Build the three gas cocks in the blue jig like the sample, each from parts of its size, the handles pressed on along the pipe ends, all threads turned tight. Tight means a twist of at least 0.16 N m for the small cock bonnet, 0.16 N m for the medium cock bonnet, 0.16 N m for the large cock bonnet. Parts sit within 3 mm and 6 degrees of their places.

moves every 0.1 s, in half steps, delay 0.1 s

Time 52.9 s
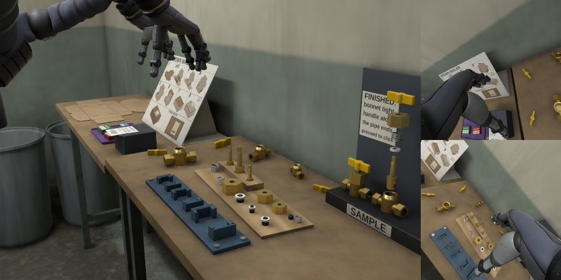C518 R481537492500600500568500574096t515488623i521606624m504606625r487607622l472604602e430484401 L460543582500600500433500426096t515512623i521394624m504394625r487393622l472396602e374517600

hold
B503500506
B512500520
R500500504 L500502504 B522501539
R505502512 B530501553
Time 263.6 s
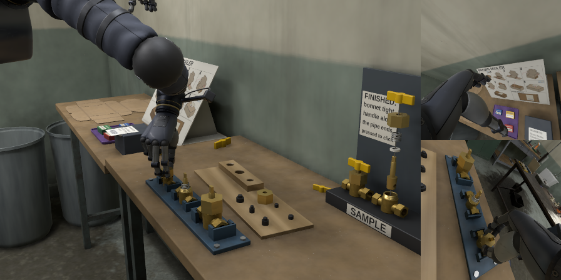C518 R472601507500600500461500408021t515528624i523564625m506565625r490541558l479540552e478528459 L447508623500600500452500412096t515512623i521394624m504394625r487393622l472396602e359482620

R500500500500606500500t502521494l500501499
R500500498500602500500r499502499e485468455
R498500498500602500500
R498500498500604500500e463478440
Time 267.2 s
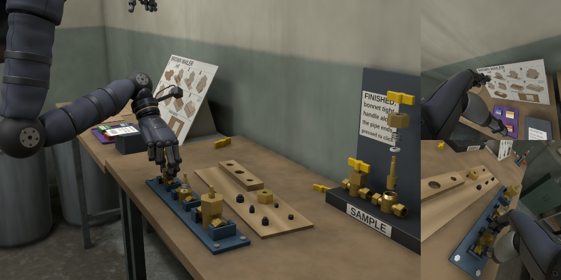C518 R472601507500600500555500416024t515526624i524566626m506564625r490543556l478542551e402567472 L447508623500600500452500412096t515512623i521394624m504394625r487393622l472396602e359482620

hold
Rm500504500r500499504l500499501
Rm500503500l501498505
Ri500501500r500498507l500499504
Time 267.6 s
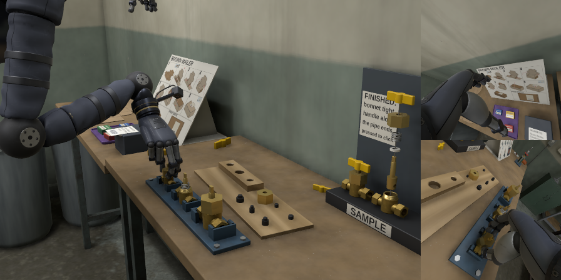C518 R472601507500600500555500416031t515523624i523570626m506567625r490543556l478542551e402567472 L447508623500600500452500412096t515512623i521394624m504394625r487393622l472396602e359482620

R500500500500498500500m500501500l500499503
R500500500500464500500m500501500r500501503l500500502e503484448
R502500500500420498500r500500502e527450372
R500500498500394500500r500500502l501500502e545420337
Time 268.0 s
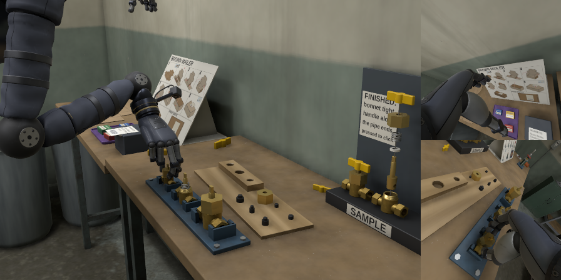C518 R472602508500600500564500423033t515522624i524571626m506570625r490541563l478540556e402566468 L447508624500600500452500412096t515512623i521394624m504394625r487393622l472396602e359482620

R498500498500388502500r500499502
R498500500502388502500l500500502
R498500502502390500500l500500502
R498498504502390500500e603358402
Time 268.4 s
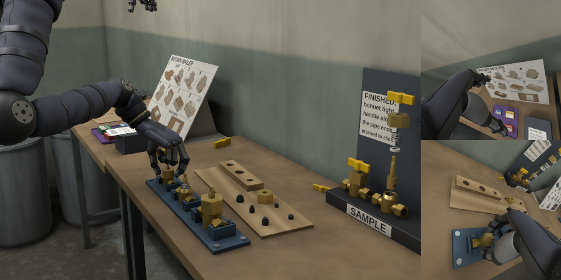C518 R473602507500600499600500493033t515522624i524571626m506571625r490541565l478540558e414546436 L447507623500600500452500412096t515512623i521394624m504394625r487393622l472396602e359482620

R498500504502390500500
R498500502500406502500e576400462
R500500498500428502500e509462485
R500498500502440500500e482494493
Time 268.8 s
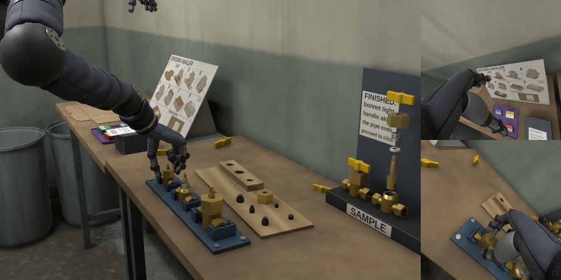C518 R472602508500600499581501559033t515522624i524571626m506571625r490540566l478540560e434520421 L447508623500600500452500412096t515512623i521394624m504394625r487393622l472396602e359482620

R498498500502442500500e492500498
R500498500500440500500e510496499
R502500500500440500500e526492503
R502500500502440500500e538488506
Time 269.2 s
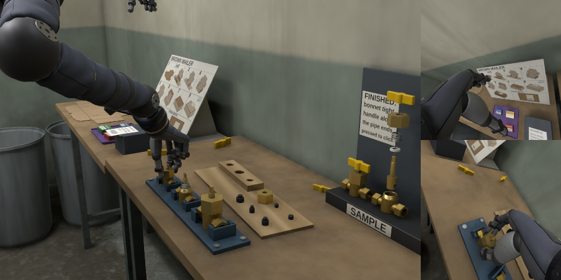C518 R472602508500600499540501592033t515522624i524571626m506571625r490540566l478540560e433519421 L446508623500600500452500412096t515512623i521394624m504394625r487393622l472396602e359482620

R500500500502436500500e555482509
R498500500500424500500e557494517
R498498502500414500500e538530526
R500498502502404500500e528558536
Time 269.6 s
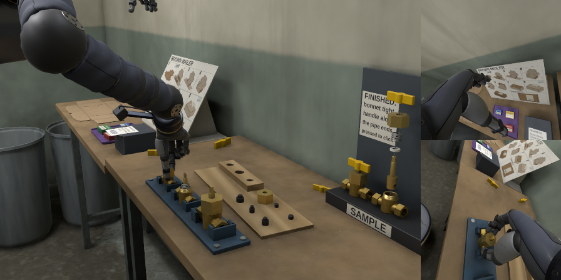C518 R472602507500600499491501600033t515522624i524571626m506571625r490540566l478540560e443516423 L447508623500600500452500412096t515512623i521394624m504394625r487393622l472396602e359482620

R498500502500396500500e557542547
R498500502500390500500
R500500500500390500500
R500500500498390500500
